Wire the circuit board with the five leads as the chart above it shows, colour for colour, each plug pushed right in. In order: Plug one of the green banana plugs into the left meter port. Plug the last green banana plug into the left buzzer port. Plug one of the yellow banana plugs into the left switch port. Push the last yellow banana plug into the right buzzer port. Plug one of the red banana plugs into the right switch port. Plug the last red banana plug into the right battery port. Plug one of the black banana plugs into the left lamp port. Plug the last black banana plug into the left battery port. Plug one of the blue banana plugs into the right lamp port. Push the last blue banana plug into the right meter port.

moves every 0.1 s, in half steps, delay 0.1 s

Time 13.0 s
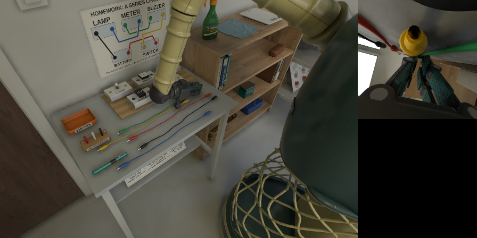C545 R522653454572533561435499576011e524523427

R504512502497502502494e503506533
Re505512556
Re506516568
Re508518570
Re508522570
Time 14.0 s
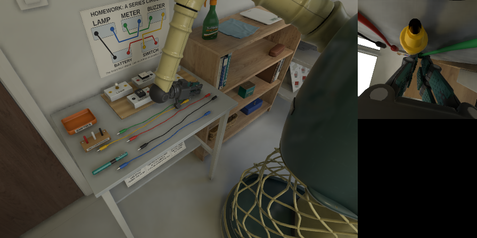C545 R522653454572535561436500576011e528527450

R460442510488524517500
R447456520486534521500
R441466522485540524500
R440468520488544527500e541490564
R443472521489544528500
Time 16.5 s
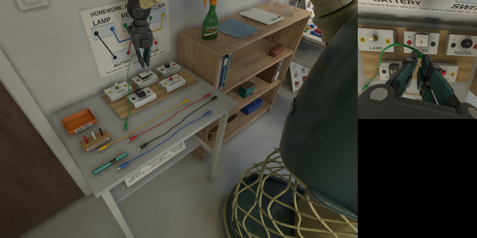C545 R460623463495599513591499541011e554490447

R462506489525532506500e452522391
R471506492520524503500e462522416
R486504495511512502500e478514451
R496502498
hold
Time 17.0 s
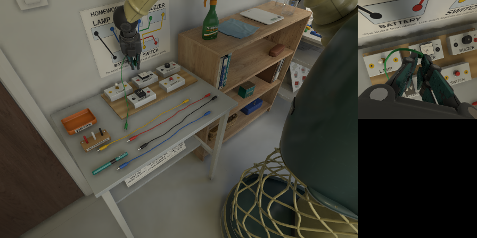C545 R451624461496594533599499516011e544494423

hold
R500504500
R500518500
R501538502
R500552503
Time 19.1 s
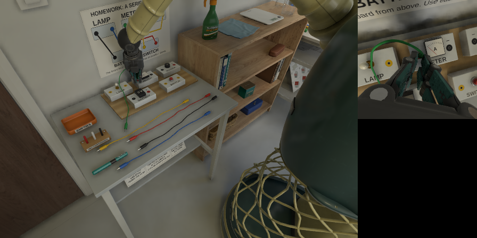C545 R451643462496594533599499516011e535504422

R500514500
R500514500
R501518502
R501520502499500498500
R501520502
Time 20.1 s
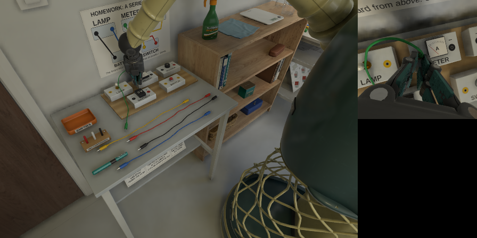C545 R451646462495593536599499516011e534506419

hold
hold
hold
R500500500
hold
hold
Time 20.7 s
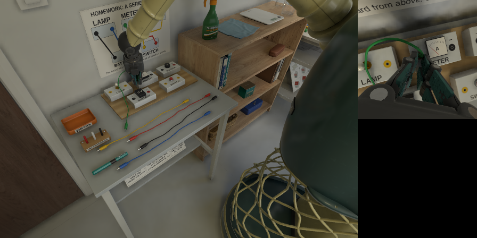C545 R451646462496594534599498516011e534506421

hold
hold
R500500500500500500516
hold
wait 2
R501486494
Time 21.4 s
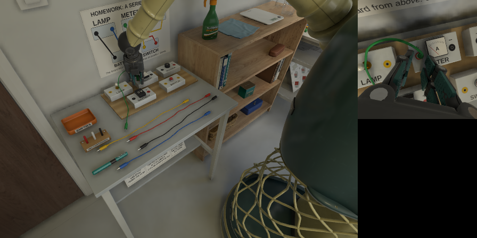C545 R451646462496594534599498516027e534506421

R504462485
R505436474497500500500
R507420462494500499500
R503428448485502496500
R499448433471502495500e534472567
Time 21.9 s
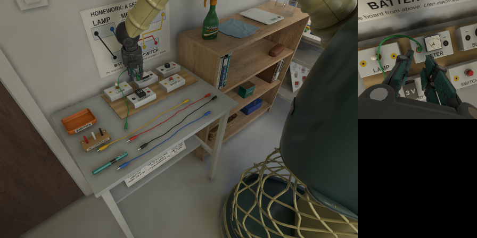C545 R452636458496594533599499516027e540498419

R495470424458504494500
R495484424452504493500
R494492419450504493500
R492496420450504493500
R493504428448504494500
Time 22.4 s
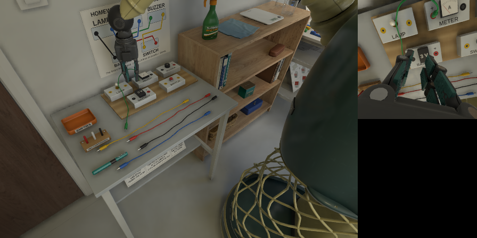C545 R451626436501600498599499514027e546496440

R495512434448504494500
R496520438449504496500e493574606
R494526442449504496500e490588603
R495534446448504494500e488600597
R497542450448504494500e486612591
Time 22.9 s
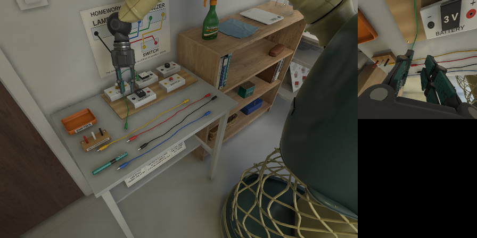C545 R449629418505589454599500511027e544512465

R495546454449504496500
R496546455452504496500
R498540464459504499500
R498532474469504499500
R500520483479504499500
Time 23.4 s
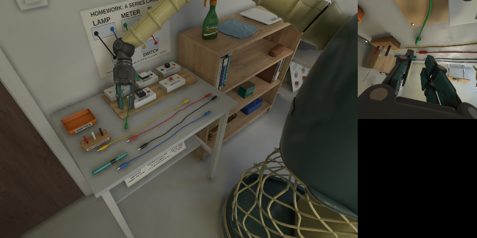C545 R448640406507562422600500508027e540541484

R498510491
R499502498
hold
hold
R498520487498502501496
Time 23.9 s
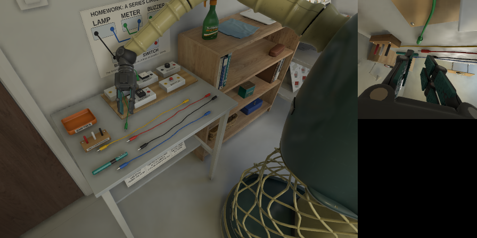C545 R448643404506554416600500507027e540548487

R496540475497504500500
R496546475
R497540482498502501500
R499530488
R500522493
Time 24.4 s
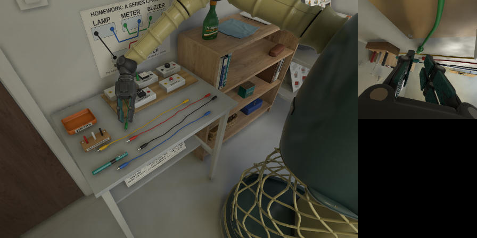C545 R447651399504553415600500505023e537554485

R500512497
hold
hold
R500502500500500500477
hold
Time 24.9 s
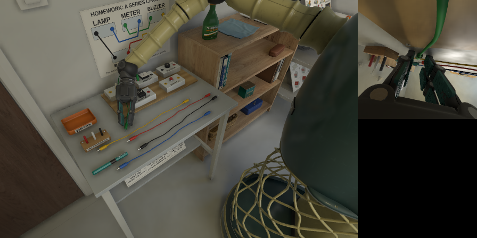C545 R447654398504553415600500504023e536556485

hold
hold
R501486502503500500500
R504460505507500500500e510460500
R509438518516502501500
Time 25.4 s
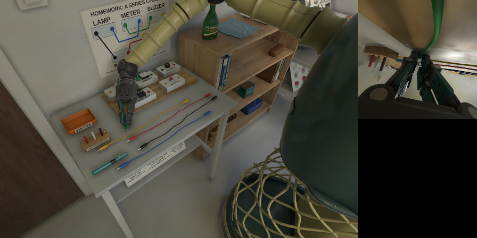C545 R447653399504553415600500504011e537555485

R516434538526506501500
R524440557537510499500
R530450573546512498500
R534456577550512497500
R533460580552512496500
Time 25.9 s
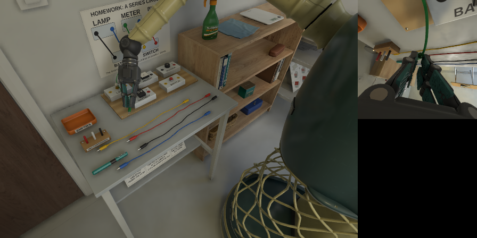C545 R452638411498573432600500497011e545526481

R532464581554512495500e531374401
R530466580552514493500
R529468578552514493500
R529470578553514490500
R528472579553516487500
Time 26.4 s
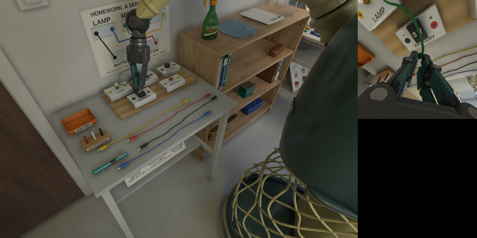C545 R461629433495596472599500484011e553495456

R526476581550516487500
R526484583548518487500e482484373
R525492589542522486500
R525502592538528487500
R523510593532530486500e463532451
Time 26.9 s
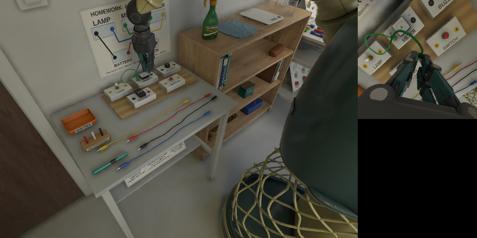C545 R468623455505599514594499467011e551486424

R523516593529532485500e462540489
R522520599525534486500e462544516
R521522590520532487500e463544528
R516518571516526488500e467540520
R509512546511516492500e475532507
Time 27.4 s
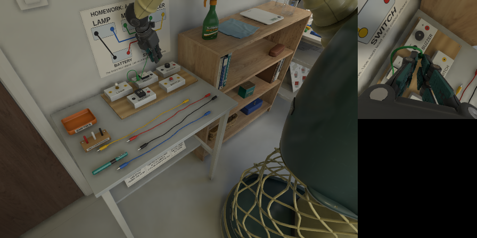C545 R474626481525591532581499441011e542496422

R505504519506506495500e487516500
hold
hold
hold
hold
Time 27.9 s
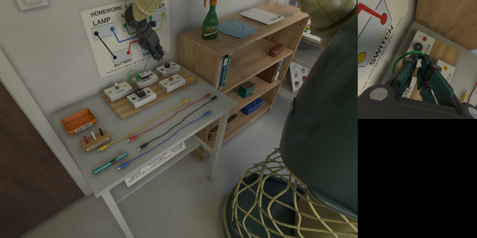C545 R476627487531588535576500435011e539500423

R500528500500502500500
R500552503
R498564504499502498500
R500554503
R503532500
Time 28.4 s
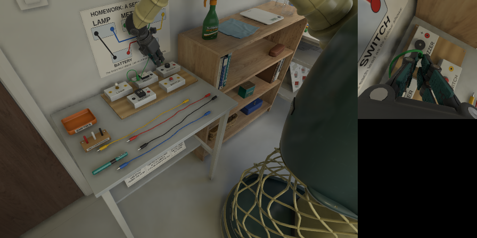C545 R475636487532588534575499434011e535505424

hold
hold
hold
hold
R499500498
R498502497
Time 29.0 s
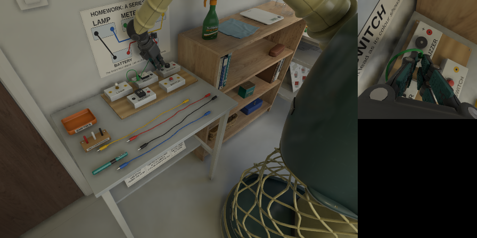C545 R476641487532588534575499434011e533508424

R499506498
R500508500
R500510500
R500512500
R500514500
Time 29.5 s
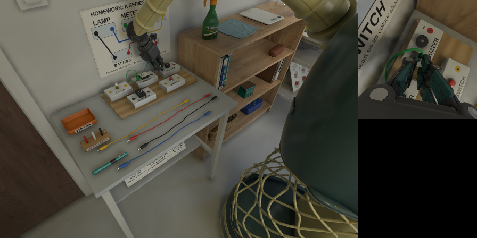C545 R475642487532588534575499434011e532509424

R500514500
R500514500e498506511
R500514500498500501500e498506514
R501518502
R500520500
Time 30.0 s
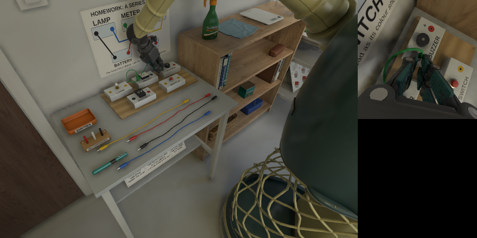C545 R475644487532588535575499434011e531510425

R500520500
R501522502
R501528502
R498502501498500501500
hold
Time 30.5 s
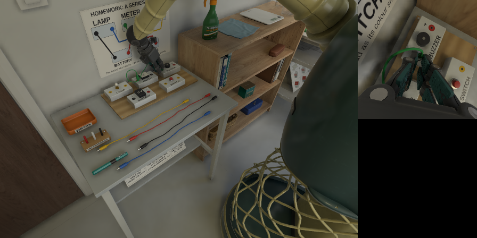C545 R475645487533588535575499434011e530512424

R501502502
hold
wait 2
R500500500
hold
hold
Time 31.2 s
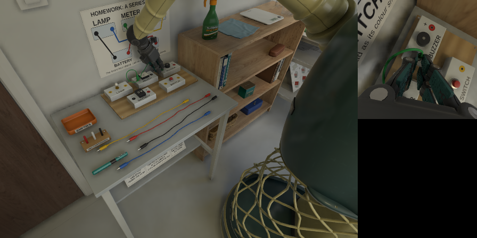C545 R475645487532588535575499434011e531511424

hold
R500500500500500500516
hold
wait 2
R499494498
R494472492498500501500
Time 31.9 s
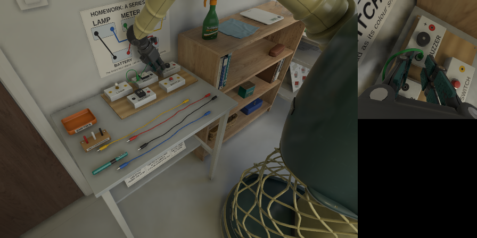C545 R475645487532588535575499434027e531511424

R486446485
R480420477
R478410471498498501500e531456484
R485410466495490504500e540446490
R493422465491482504500e549438495
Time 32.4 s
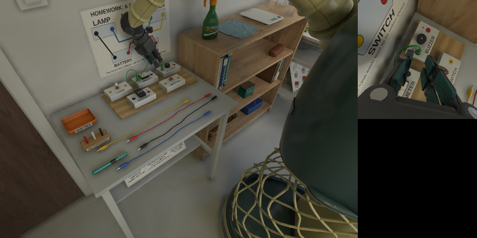C545 R472632483531589534575499434027e536503421

R507450462486470508500e555436513
R517482462481460512500
R526496465477458513500
R527496467476458511500
R527496467474456509500
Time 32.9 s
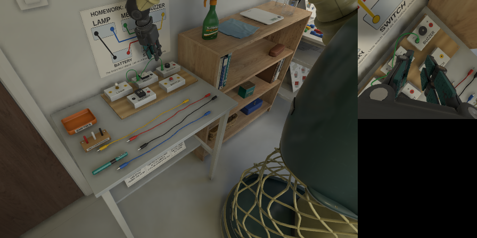C545 R474619472514595528591499459027e551486426

R526498468475456507500
R525498471475456504500
R525498471474456502500e557496612
R527498472473456501500e555510619
R526498475473458498500e547520612
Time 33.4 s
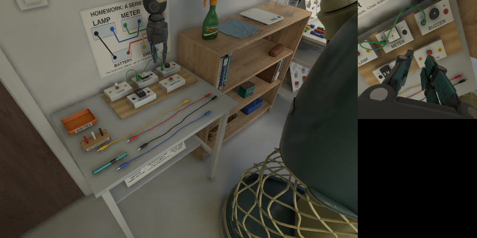C545 R480618463501600508600499500027e567480449

R523500475474458495500
R522500473474456492500
R523502475476456491500
R523502475477458490500
R522504476478458487500
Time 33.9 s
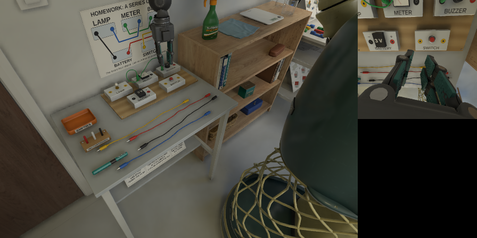C545 R487618456507599486591499541027e577487475

R519504478476456485500e489556558
R517510480478456484500e479558549
R515514481481456482500e467554530
R513516480483456480500e455552514
R511520479484456479500e448550504
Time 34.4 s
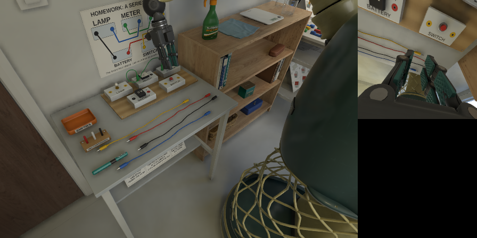C545 R492620450528592474567500574027e573500488

R511524482486456478500e444550495
R510526483489456476500e441548485
R508526481492456476500
R507524480492456476500
R507524480493458475500
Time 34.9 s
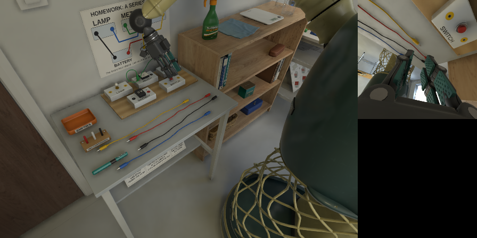C545 R495626446556580481532500595027e558513485

R508526481496456475500
R509528478499456476500e437538450
R507526477502456476500e439538446
R507526477503456475500e441536439
R507526477506456475500
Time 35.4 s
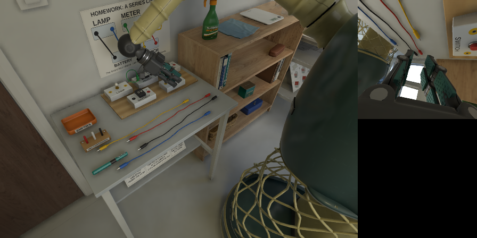C545 R497632440577564506492501600027e541523473

R508528474507456477500e443514402
R508526474510454477500e445498371
R508524474511456479500e451496366
R508524474511460482500
R507520482509468486500
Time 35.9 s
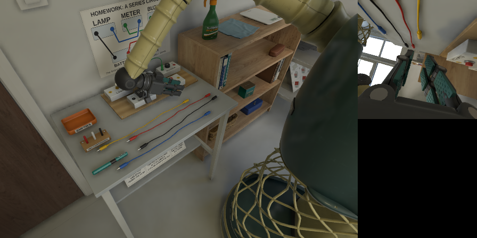C545 R499639434579544542453500588027e527527446

R506514488507476490500
R504506492505486494500
hold
hold
hold
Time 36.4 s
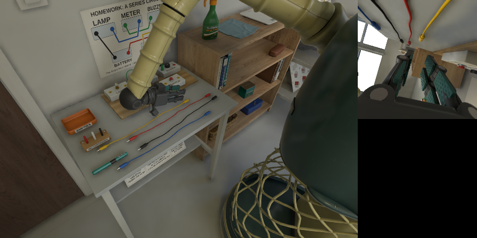C545 R500642431573534559437501578027e523530434

R514520509500498503496
R529538518498496504500
R533544520e499514521
R525538513500498503500e497518520
R516532508e496516508
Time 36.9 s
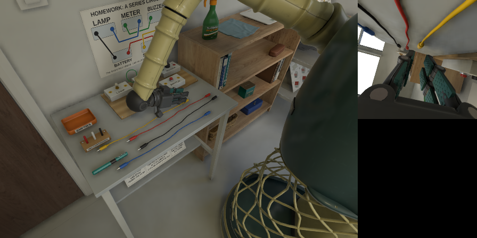C545 R504649434572536560436500577023e522531437

R508524504
R504512502
hold
hold
R501506502498500501490
R501506502498500501490
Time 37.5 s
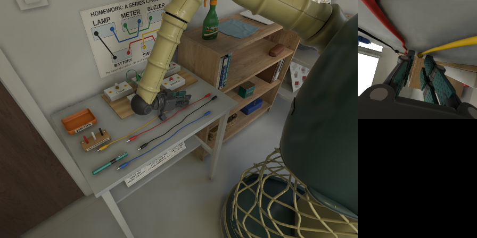C545 R506653435571536560435499576023e522534438

R501506502500500500490
R501504502500500500486
hold
hold
R506490505497500502500
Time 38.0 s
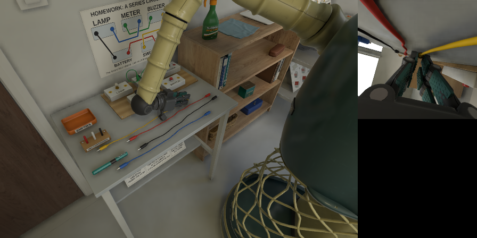C545 R507654435571536561435499576011e522534438

R516464515494500505500
R536444531490500510500
R556442548488502517500e567412575
R568448559485502519500e582410591
R570452565482504519500e595414596
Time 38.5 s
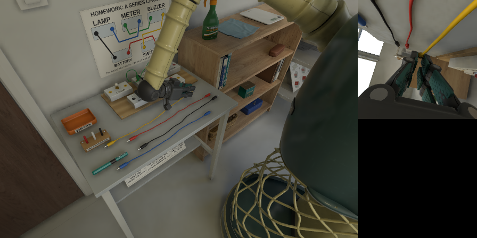C545 R514644442568545558435499576011e531520447

R546452558481514522500e598428596
R506452541481526527500e592450591
R473456528482536529500
R461460522483540528500
R458460517485540529500
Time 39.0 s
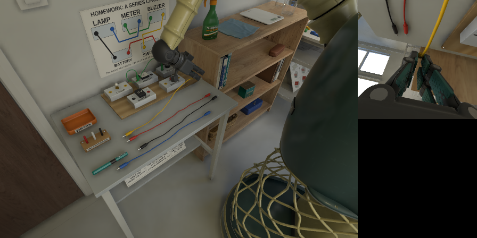C545 R521632454562569537449499586011e555503471

R461462515487540532500
R462462513490540533500e568484554
R464464512493540533500
R466466511495540534500
R468470507497540532500
